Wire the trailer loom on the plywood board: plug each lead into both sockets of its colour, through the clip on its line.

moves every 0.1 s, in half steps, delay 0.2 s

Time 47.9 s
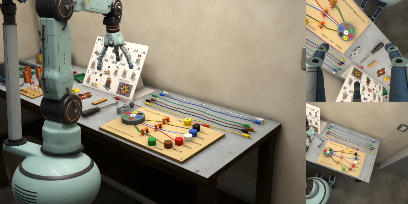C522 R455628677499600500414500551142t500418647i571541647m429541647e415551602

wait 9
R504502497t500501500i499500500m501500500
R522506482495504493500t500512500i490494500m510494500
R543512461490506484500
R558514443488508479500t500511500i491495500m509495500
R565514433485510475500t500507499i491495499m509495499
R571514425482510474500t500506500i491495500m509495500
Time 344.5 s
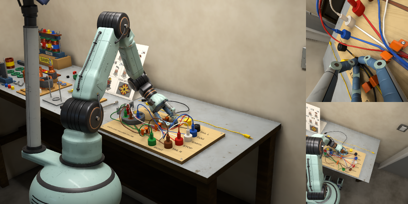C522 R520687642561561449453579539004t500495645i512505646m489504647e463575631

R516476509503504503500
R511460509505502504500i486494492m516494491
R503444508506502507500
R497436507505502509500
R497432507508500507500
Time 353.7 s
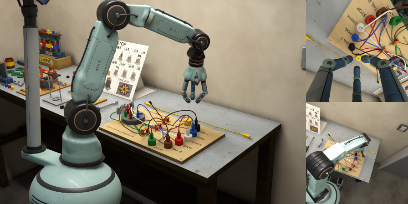C522 R537652628491599508417488555025t500480647i518510647m483510647e466558595

R453480563516592513500
R453488567516596519500
R453496567515594526500
R454508570512594533500
R454516570511592537500
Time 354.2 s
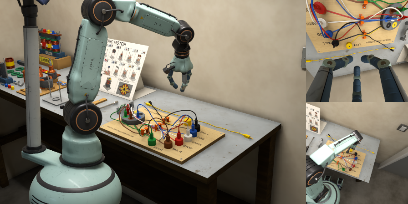C522 R525645644496597525486475596024t500480647i518510647m483510647e454554593

R456520571509590541500
R454520570509590542500
R456522571505588545500
R456524571504588549500
R459528570500588552500
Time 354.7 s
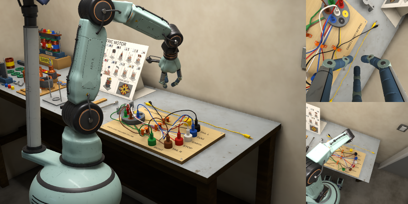C522 R512649664491592538571479567024t500480647i518510647m483510647e453554594

R461532569498588553500
R464540567495590554500
R467544564492590557500
R468548563491590559500
R470550559489588558500
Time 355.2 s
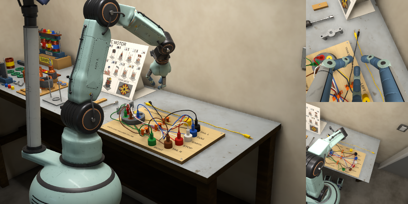C522 R500656683484587547597523490024t500480647i518510647m483510647e457557601

R472552558486586555500
R476552555486576550500
R480552548490560541500
R488550540493542527500
R496546531497524514500
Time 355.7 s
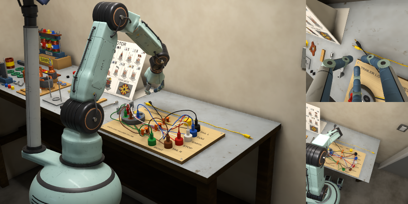C522 R492670700479583551538555426024t500480647i518510647m483510647e463564613

R502538522
R503528514
R501518507500500500500
R501508503
hold
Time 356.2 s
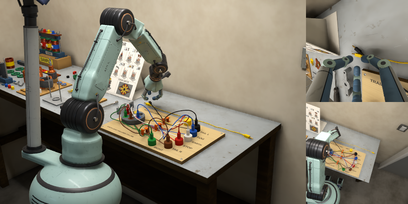C522 R491682708478582552514556418024t500480647i518510647m483510647e467571623

R500500500
hold
R499502502
R494508509
R490516515500498500500
R488520514
R489522511500498500500
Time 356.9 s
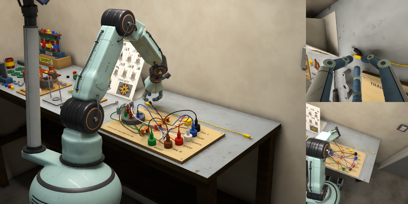C522 R490683709478582552514556418024t500480647i518510647m483510647e468572623

R496520505
R499514502
R499506508
R495502517
R493500523
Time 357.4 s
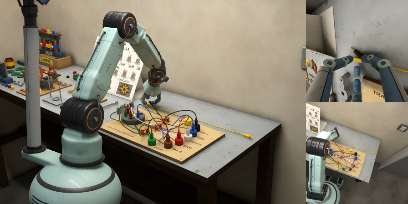C522 R488688711478583552516555418024t500480647i517510647m483510647e469575627

R493500527
R494502526
R494500526502500501500
R494500526
R493500527
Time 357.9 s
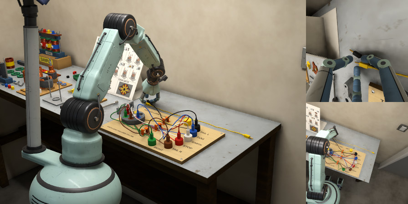C522 R487688717478583552515555418024t500480647i517510647m483510647e468577630

R491500527
R494498526
R494500519
R497500514
hold
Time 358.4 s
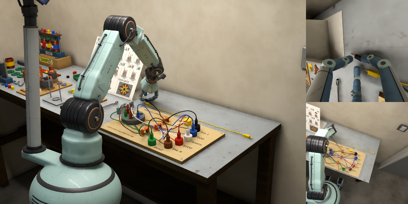C522 R485688724477582552515556418024t500480647i517510647m483510647e468580633

R499496502
R500486500
R500480500
R503488497507498503500
R508498497517498505500
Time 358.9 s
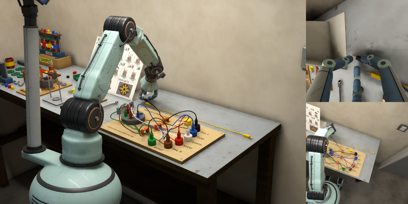C522 R484687726477582552515556419024t500480647i517510647m483510647e467580634

R510502496523500503500
R509500493526500500500
R507500492525502497500
R509502495522504494500
R508502497516502493500
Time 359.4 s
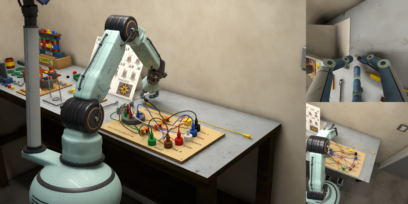C522 R486685725475572564515568429024t500480647i517510647m483510647e469579632

R503500497510502496500
R501500498505502498500
hold
hold
hold
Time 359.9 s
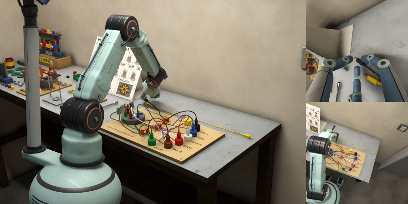C522 R488685725480564574516577438024t500480647i517510647m483510647e470578631

R497504503500498500500
R494506504
R493508506500498500500
R494508504500496500500
R494508504
R496508505500498500500
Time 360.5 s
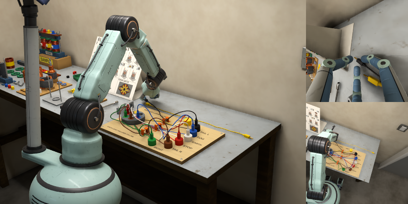C522 R486686726479564574517577438024t500480647i517510647m483510647e470579632

R493508506500498500500
R493508506500496500500
R495508502
R497508501
R500508500
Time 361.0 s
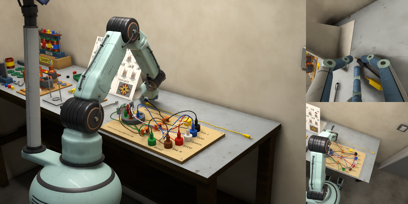C522 R485689727477564573519577439024t500480647i517510647m483510647e471581633

R500508500
R500508500
R500508500
R500500500m500501500
hold
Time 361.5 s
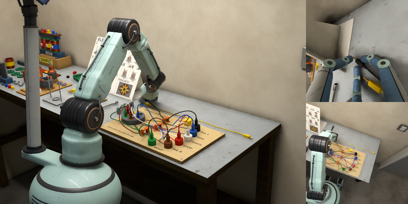C522 R484691727477564573519577439024t500480647i517509647m483509647e471582634

hold
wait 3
R500502500t500505500i495498500m504498500
R500504500
R500506500t500505500i495498500m504498500
R500506500t500506500i495498500m505498500
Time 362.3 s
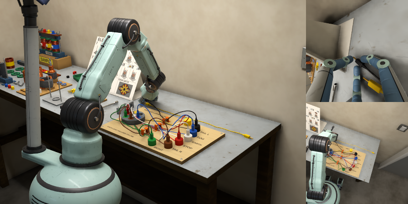C522 R484691727477564573519577439020t500482647i516508647m484509647e471582634

R500506500t500505500i495498500
R499506502t500505500i500501500m500502500
Rt500506500
Rt500505500
Rt500501499i497501499m502502500
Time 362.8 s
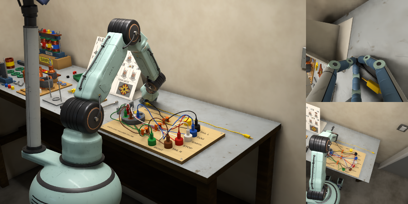C522 R484691727477564573519577439009t500491647i512504647m487505646e471583635

Rt500504497i491497497m508498497
R500506500t500508494i486494493m513495494
Rt500510494i484493492m515494492
Ri485495492
hold
hold
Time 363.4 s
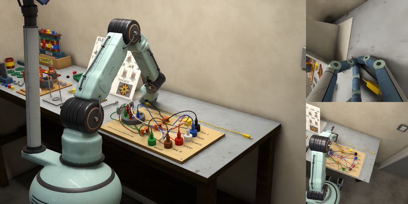C522 R484692727477564573519577439005t500493646i511503646m488504646e472583635

R500486500
R500470496498500499500
R496458477496500498500
R493458454494502500500
R491462427490504498500
R488468407486506498500t500506497m515496492
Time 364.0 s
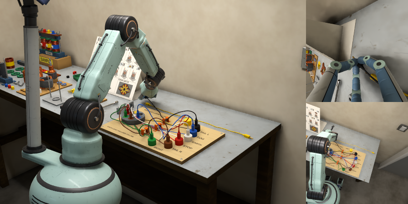C522 R484685724477565572519576437004t500494645i511504646m488504646e470579631

R485474393486508498500
R486476386484508496500
R485476382484508496500
R485476388486508498500
R487474400484510502500
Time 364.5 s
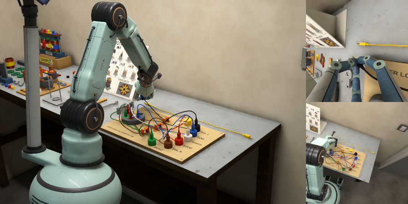C522 R481677696484574565516567427004t500494645i511504646m488504646e461563613

R493474417481512505500
R496472436477512508500
R499470450473512508500
R498470456468514504500
R499470459466514499500
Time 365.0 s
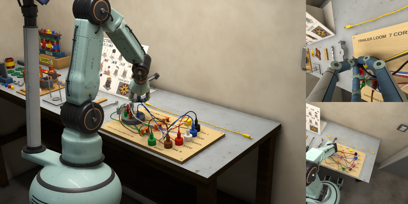C522 R479670672487584553506554416004t500494645i511504646m488504646e449554595

R500470463463514496500
R501474472459510494500i484495491m516496492
R502486490448502496500
R503498510434494499500
R506512528418488499500
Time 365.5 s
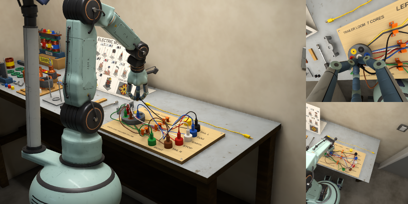C522 R478663661494597523497523403004t500494645i511504646m488504646e442552587

R506524539408484497500
R502534538417486492500t500505498i485495492m516497492
R498538527436492487500
R497538514461494489500
R498536506483498495500
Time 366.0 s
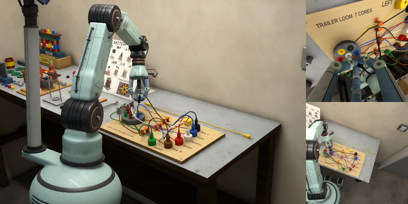C522 R480668666500587450506450413004t500494645i511504646m488505646e455567622

R500526500i484496491
R500518500
hold
hold
R500500500
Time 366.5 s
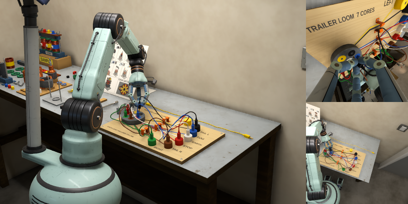C522 R479675667504579439505439421004t500495645i511505646m488505646e457577635

Rm517496491
Rt500504498
R503504499502498496500
R503508497505498493500m517497491
R503510499505500493500
R503510499
R500510500
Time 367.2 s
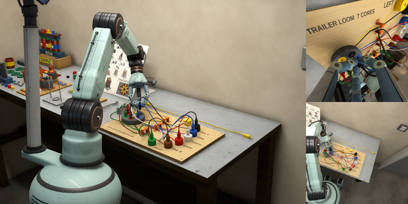C522 R480676667507580441504441420004t500495645i511505646m488505646e456576635

R500510500t500503498i483495491
R500512500
R500512500
R500512500
R500514500m517496491
